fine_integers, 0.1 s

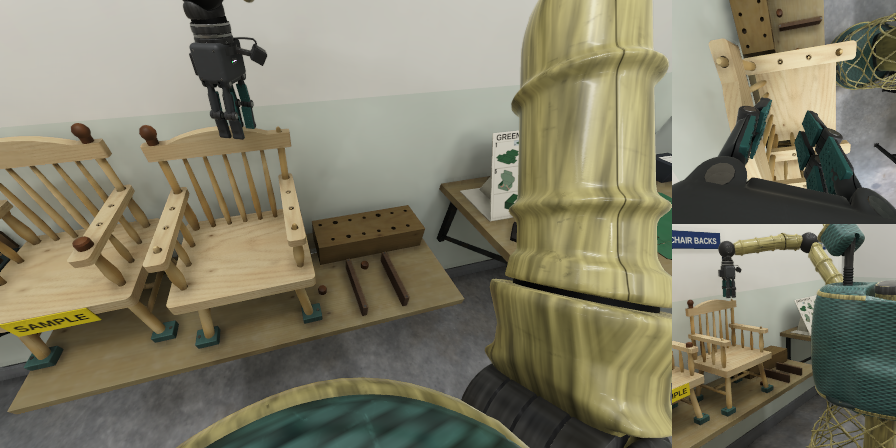R 709 -60 562, 1 0 -100, -82 58 -1, 44. Base. Head -24 43. Camera 126 -34 779, 67 -29 -68, -40 -92 0
70946,-6004,56241,-14437,27831,-97,4385,0,0,0,-4148,7495

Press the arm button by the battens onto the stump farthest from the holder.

69142,-9883,52863,-13084,28639,-65,4386,-6,0,-5,-4133,7494
